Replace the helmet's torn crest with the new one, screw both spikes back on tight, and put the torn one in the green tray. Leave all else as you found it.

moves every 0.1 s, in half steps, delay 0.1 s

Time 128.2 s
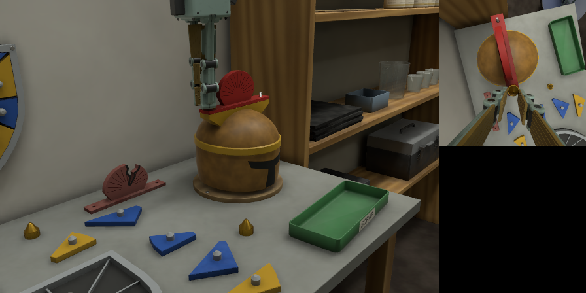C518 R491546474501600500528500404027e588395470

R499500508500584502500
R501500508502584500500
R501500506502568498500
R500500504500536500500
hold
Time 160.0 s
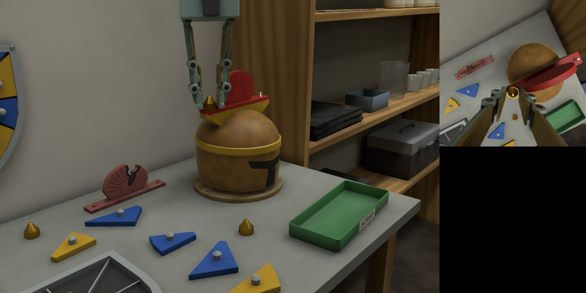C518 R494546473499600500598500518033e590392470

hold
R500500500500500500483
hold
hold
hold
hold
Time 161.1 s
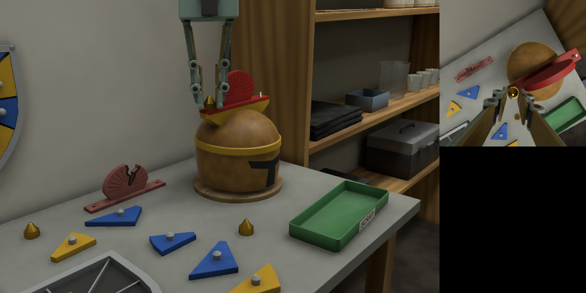C518 R494546473500600500600500501027e589392469

R496500500500560500500
R496500500500562500500
R496500502500560500500
R496500502500562500500
R498500502500554500500
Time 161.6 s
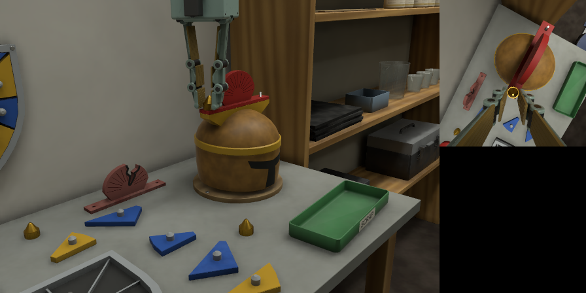C518 R493546473500600500588500453027e589393469

R498500500500538500500
R498500500500526500500
R498500500500520502500
R498500500500522502500
R498500500500522500500
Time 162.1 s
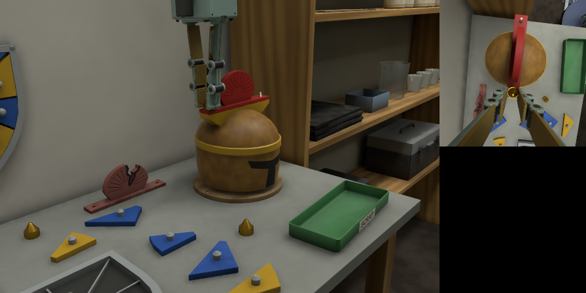C518 R493546473500600500566500425025e589393470

R498500502500530500500
R498500502500544500500
R498500502500546502500
R498500500500528500500
R500500500500484500500
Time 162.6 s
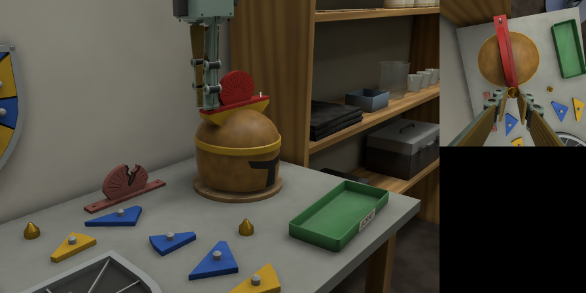C518 R492546474500600500540500408025e588394470

hold
R500500500500488500500
R500500500
hold
R500500500500512500500
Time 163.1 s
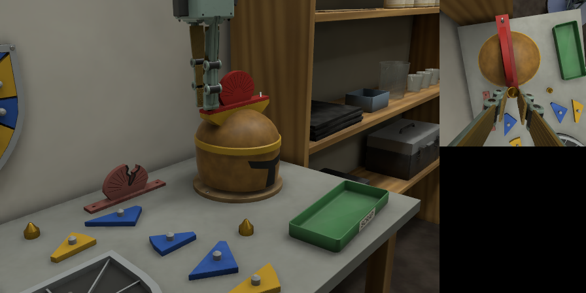C518 R492546474500600500548500412025e588394470

R498500502500534500500
R498500504500552500500
R498500504500560500500
R500500504500562502500
R498500504500562502500
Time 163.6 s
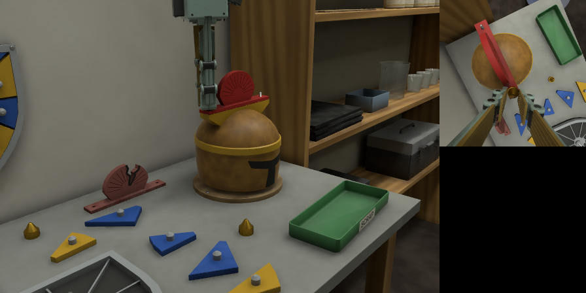C518 R492546474500600500510500400027e588394470

R500500504500548500500
R500500502502524500500
hold
hold
R500500500500500500515
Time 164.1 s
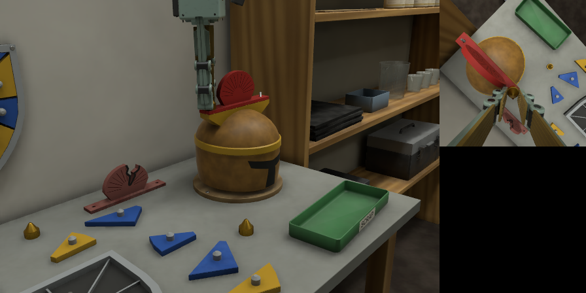C518 R492546475500600500488500401026e589394471

hold
hold
hold
R500496500
R500476500
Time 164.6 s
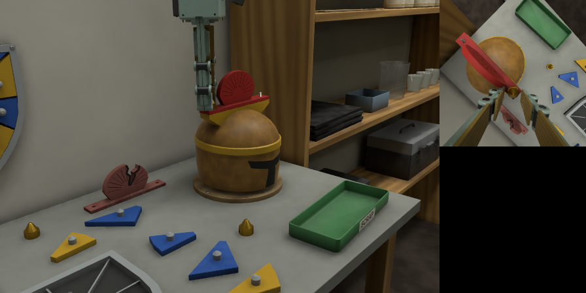C518 R492546475500600500488500401042e589394471

R500448500
R500416500
R502398496500498500500
R508406479500480498500
R518432458500462498500
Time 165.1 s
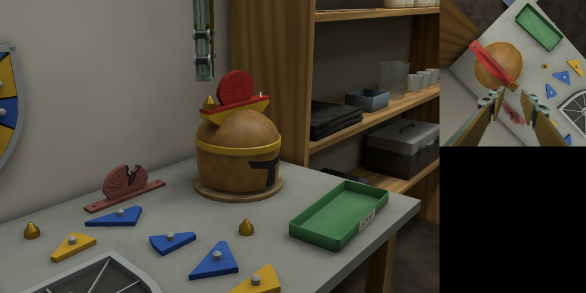C518 R492528474499600500490500400042e594386470

R525472443500446498500
R528494437500438498500
R528506433500436498500
R528508431500436498500
R530504433500436498500
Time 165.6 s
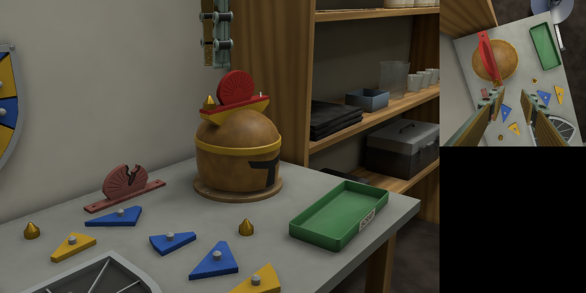C518 R499522458500600500541500409042e601378462

R528506433500436498500
R528506433500438500500
R528510433498438500500
R528522437498436498500
R525542441498438498500
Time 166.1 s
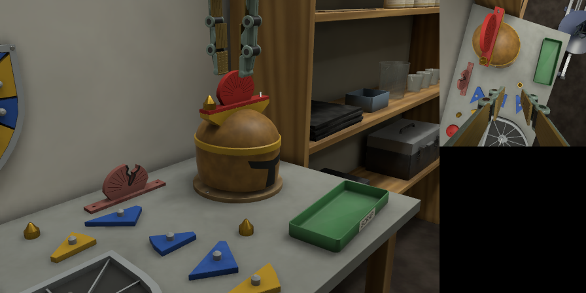C518 R507525439499600501588501453042e605374451

R520580452500442498500
R515610466500450500500
R508632481498460500500
R503634494498472500500
R500636500498476500500
